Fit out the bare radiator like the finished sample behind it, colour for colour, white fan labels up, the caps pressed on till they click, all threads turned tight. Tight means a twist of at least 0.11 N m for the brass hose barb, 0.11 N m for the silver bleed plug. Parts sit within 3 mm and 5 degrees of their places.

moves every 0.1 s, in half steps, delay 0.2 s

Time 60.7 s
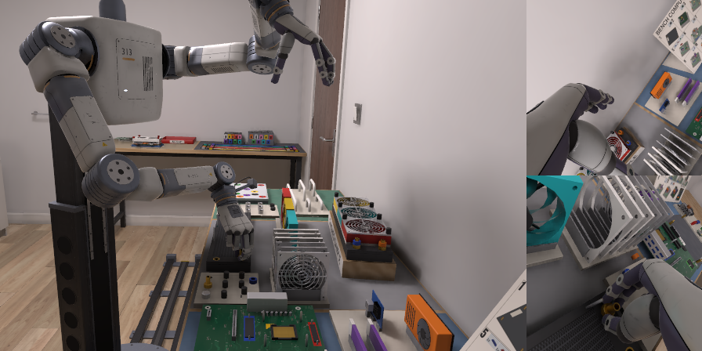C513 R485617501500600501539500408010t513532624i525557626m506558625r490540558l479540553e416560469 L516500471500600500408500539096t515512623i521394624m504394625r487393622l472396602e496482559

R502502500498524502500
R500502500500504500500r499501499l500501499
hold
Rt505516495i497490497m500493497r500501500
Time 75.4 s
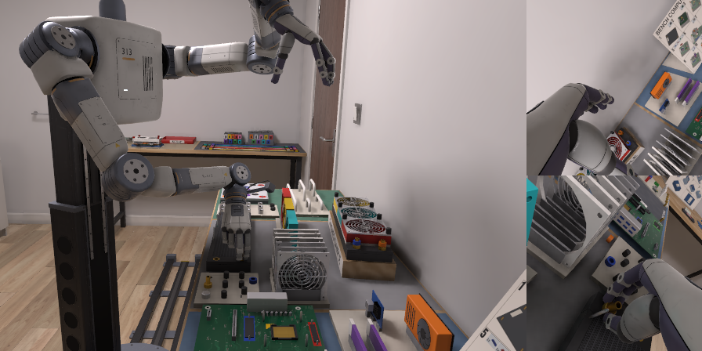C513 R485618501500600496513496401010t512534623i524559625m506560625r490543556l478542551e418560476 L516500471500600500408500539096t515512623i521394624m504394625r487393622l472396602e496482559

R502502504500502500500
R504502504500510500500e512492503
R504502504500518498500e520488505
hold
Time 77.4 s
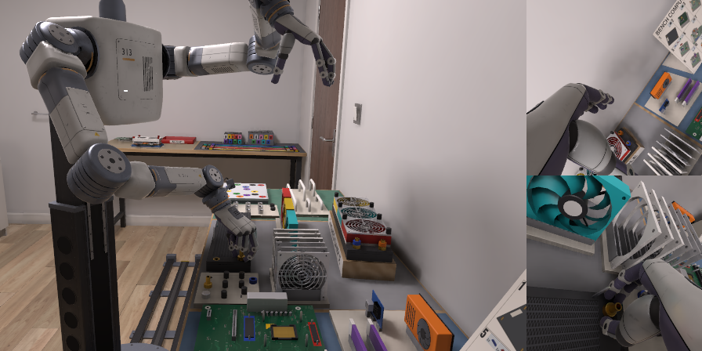C513 R485617501500600500590500457023t514528624i524566626m506566625r490540565l479538557e414550446 L516500471500600500408500539096t515512623i521394624m504394625r487393622l472396602e496482559

Rt501504501i500494500m500495500l500501502
R500502496498500496500
R498502496498500494500t500505500i500493500m500495500
R498502498t500501500i500493500m500495500
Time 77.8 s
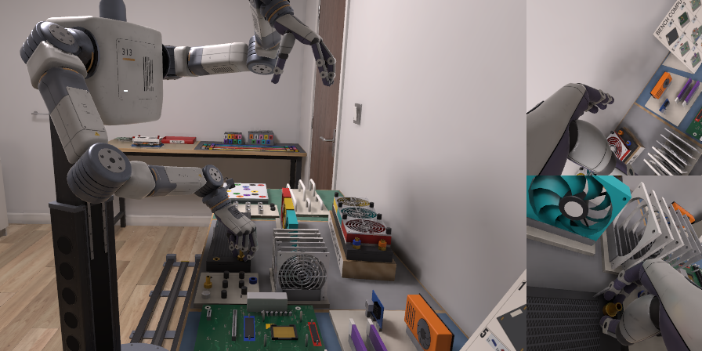C513 R485618501501600499590499457016t515530625i524561626m506562625r490540566l479539560e414551446 L516500471500600500408500539096t515512623i521394624m504394625r487393622l472396602e496482559

Rt500502499i499498499m500499499
Rt501513496i498494497m500495497r500500498l500500499
Rt502524491i497490495m500490495r500500497l501500497
Rt503531487i497485494m499487494r500500497
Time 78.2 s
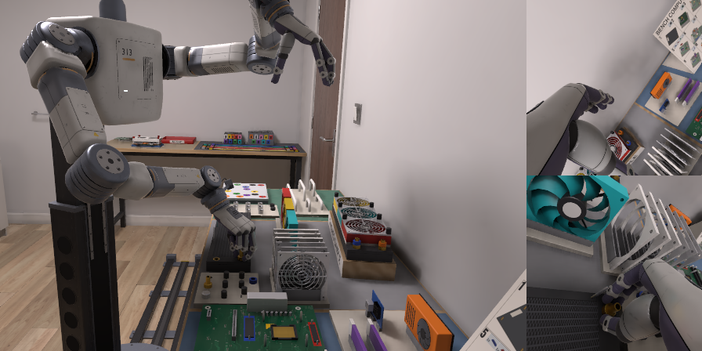C513 R485618501503600499590497457013t515532624i524559626m506561625r490540566l479539560e413551445 L516500471500600500408500539096t515512623i521394624m504394625r487393622l472396602e496482559

R500502498498504498500t503529488m499487494r500500497l501500497
R500502498498516498500r500500497
R502502498500528500500m500487494r500500497l500500498
R502502498500536500500r500500497l500500498e509512534
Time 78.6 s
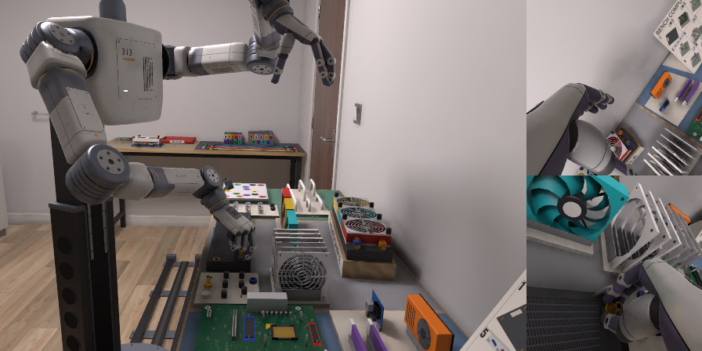C513 R484618501503600499588496453010t515534624i524558625m505560625r490540562l479539556e414552447 L516500471500600500408500539096t515512623i521394624m504394625r487393622l472396602e496482559

R502502498500538500500
R502502498500538500500m500486493r500501497l500501498
R500502498498536500500
R500502498498536500500
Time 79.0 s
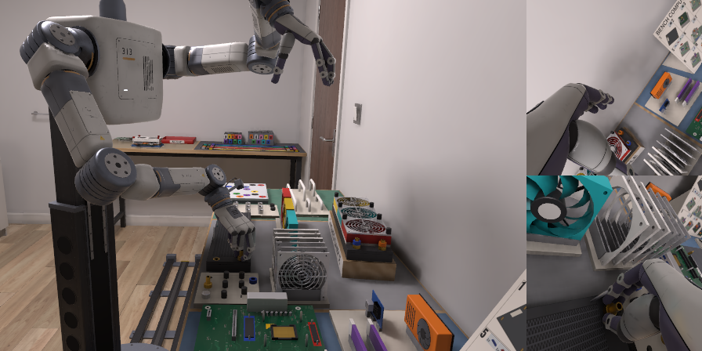C513 R485618502503600498573497432010t512534624i523557625m506561625r490540559l479540554e415555454 L516500471500600500408500539096t515512623i521394624m504394625r487393622l472396602e496482559

R500502498500538500500t509528488i498488495r499501499l500501498
R500502498500538500500
R500502498500534500500e511506532
R500502498500522500500t511528488m499484492r500501499l500501499
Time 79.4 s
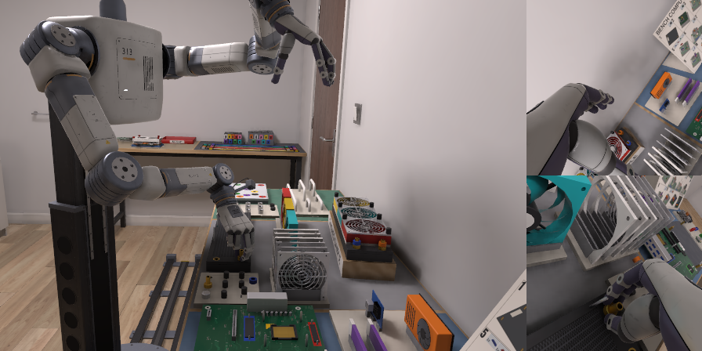C513 R485618502502600497552497415009t510534623i524556625m506562625r490541557l478541551e416558462 L516500471500600500408500539096t515512623i521394624m504394625r487393622l472396602e496482559

hold
Rt513527488r500502499
hold
R500502498500502500500
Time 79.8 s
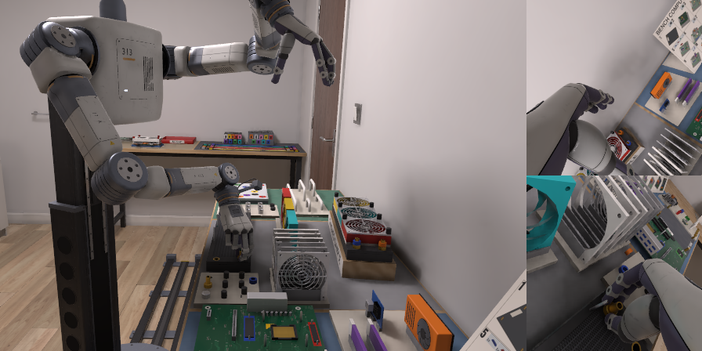C513 R485618502502600497544497410009t510535623i525555625m506562625r490543556l478542550e417558465 L516500471500600500408500539096t515512623i521394624m504394625r487393622l472396602e496482559

R500502498500514500500t514527489i496488495
R500502498500524500500
R500502498500520500500
Rt515528488
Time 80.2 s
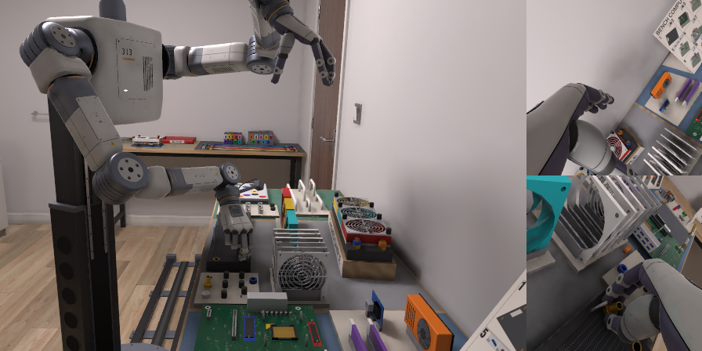C513 R485618502501600497536497407009t510534623i524556625m505562625r490543556l478542550e418558467 L516500471500600500408500539096t515512623i521394624m504394625r487393622l472396602e496482559

hold
hold
R496500496502496502500t508515496i499494498m500492497
R494498496506486504500t499500500i500499500m500499500
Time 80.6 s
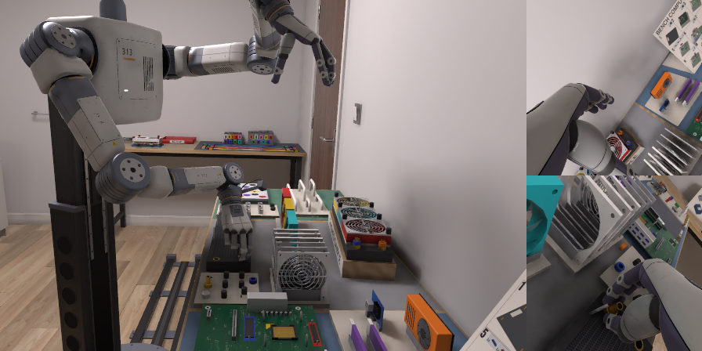C513 R485618502501600497533497406009t512534624i524555625m505562625r490543556l478542550e418558468 L516500471500600500408500539096t515512623i521394624m504394625r487393622l472396602e496482559

R496498496504452502500t498498500i500502500m500502500
R498498498502416500500t498496500i500504500m500504500e482476413
R498498498500396500500t500495500i500508500m500506500r500499502l500499501
R498500498500398500500t502496500i500509500m501504500r500496504l501498505e486454403
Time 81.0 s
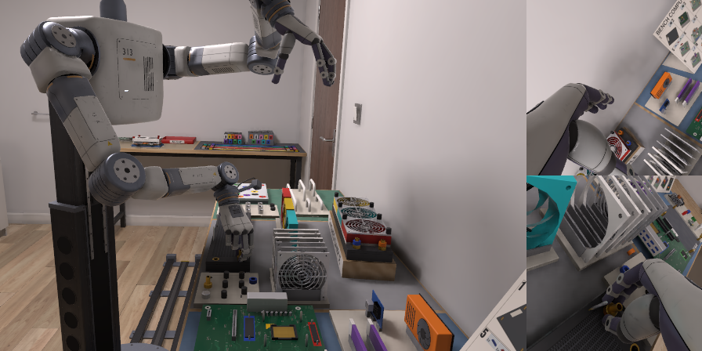C513 R485618501500600500562500421015t512531624i524558625m505564625r490543556l478542550e415556458 L516500471500600500408500539096t515512623i521394624m504394625r487393622l472396602e496482559

R498500500502434500500t503498500i499505500m501500500r500499505l500499504
R500498502502474500500r500499503l500500504
R500498506t502501500r500501504l501499504
hold
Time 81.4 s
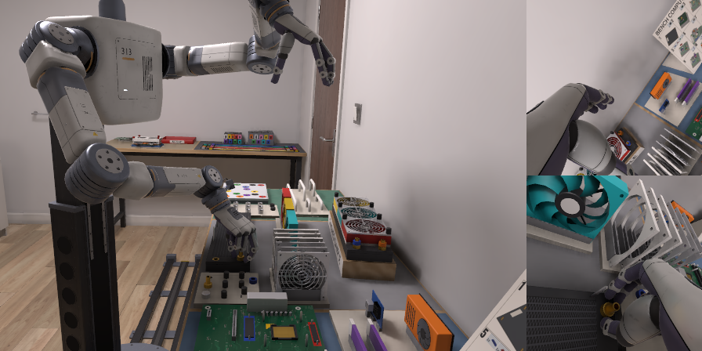C513 R484618500500600500591500459024t514527624i523566625m506567625r490541561l478541555e413550445 L516500471500600500408500539096t515512623i521394624m504394625r487393622l472396602e496482559

Rr500500503l501499503
Rr500500502
R500502500500500498500t500504500i500496500m500495500r500499502
R498502500498500494500
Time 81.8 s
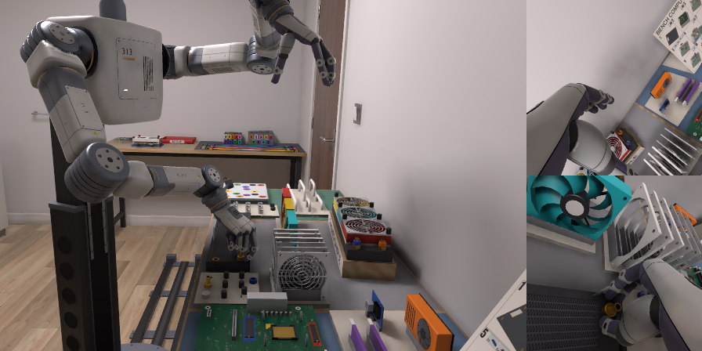C513 R484617501500600500591500459023t515528624i523566625m506566625r490541564l479539559e413550445 L516500471500600500408500539096t515512623i521394624m504394625r487393622l472396602e496482559

R496502500498500494500t500504500i500496500m500495500
Rt500504500i500496500m500495500
Rt500499500i500496500m500499499
Rt500504499i500499500m500496499
